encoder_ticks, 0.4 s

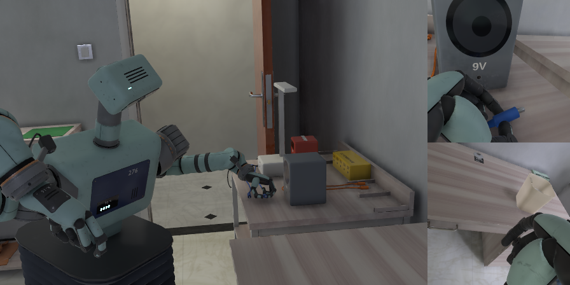R joints 100 107 -52 106 141 -90 55, 507 -334 274, -14 24 -96, 98 14 -10, 37, tips 13 5 95, 12 73 96, 5 37 62. L joints -36 27 52 130 107 -53 40, 306 467 17, 52 -59 -62, -75 -67 0, 3, tips 15 -26 90, 16 -45 92, 5 -38 56. Torso joints 93. Base. Camera 1030 -632 574, -63 73 -26, 77 64 -6
3184,3269,1458,3258,3650,1019,2672,37,13,5,95,12,73,96,5,37,62,1641,2350,2639,3528,3266,1443,2507,3,15,-26,90,16,-45,92,5,-38,56,93,0,0,2048

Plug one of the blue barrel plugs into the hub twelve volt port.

3182,3269,1457,3259,3648,1022,2670,38,13,5,95,12,73,96,5,37,63,1572,2377,2769,3531,3359,1421,2550,0,15,-33,88,17,-36,88,5,-38,53,94,0,0,2048
